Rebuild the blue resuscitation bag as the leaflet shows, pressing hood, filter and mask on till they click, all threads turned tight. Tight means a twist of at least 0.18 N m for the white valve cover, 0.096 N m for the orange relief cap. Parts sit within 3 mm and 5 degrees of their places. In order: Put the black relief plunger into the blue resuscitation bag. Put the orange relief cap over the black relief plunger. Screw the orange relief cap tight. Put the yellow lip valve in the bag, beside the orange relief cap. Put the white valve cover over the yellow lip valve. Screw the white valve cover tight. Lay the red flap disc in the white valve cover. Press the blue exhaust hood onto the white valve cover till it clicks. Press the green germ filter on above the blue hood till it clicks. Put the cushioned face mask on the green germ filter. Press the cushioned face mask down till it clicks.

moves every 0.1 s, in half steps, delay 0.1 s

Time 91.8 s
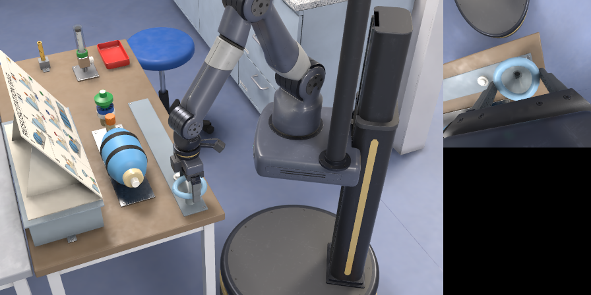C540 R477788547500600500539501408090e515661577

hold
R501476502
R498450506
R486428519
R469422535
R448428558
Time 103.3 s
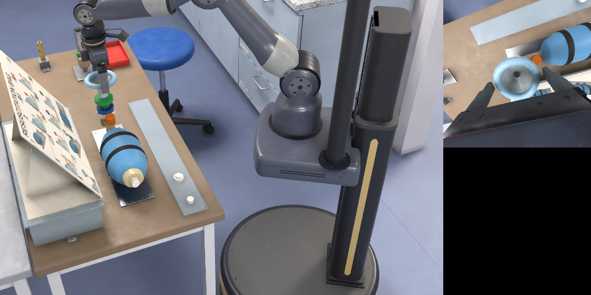C540 R410749620500600501539500408099e492671614

hold
R502498501
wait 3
R502496501
hold
R502494501
hold
hold
R502496501
R502498501499500502516
hold
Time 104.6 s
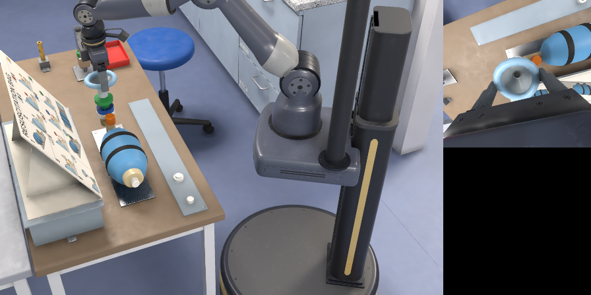C540 R410749620500600501539500408090e492671614

hold
hold
R504496501
R504476501
R505454504
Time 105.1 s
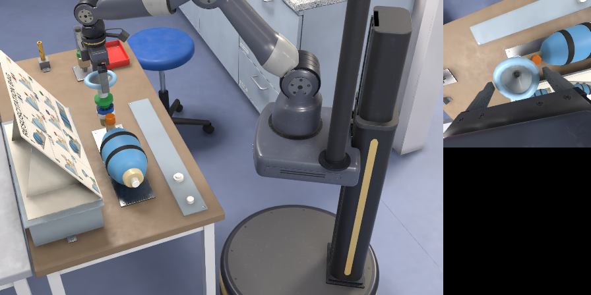C540 R410748620500600500539500408106e492670614

R524452511
R549460519500500500504
R565470525
R574478530
R576482531
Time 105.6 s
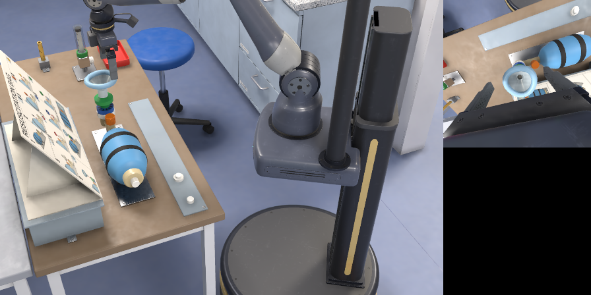C540 R419738624499600500539501408110e501663615

R574482530
R562484524
R545488517
R528492510
R515496506
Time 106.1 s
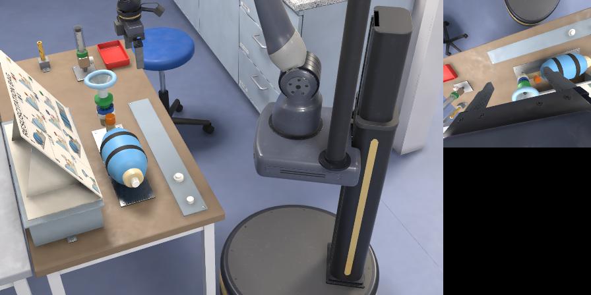C540 R436734631499600500539501408110e516654616

R507498504
hold
hold
hold
R502500501
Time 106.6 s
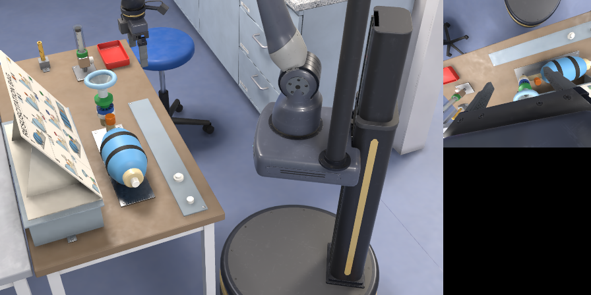C540 R438734632500600500539501408110e518653616

hold
hold
hold
hold
hold
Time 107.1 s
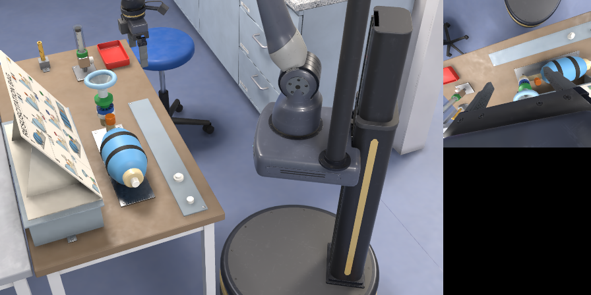C540 R438734632500600500539501408110e518653616

done
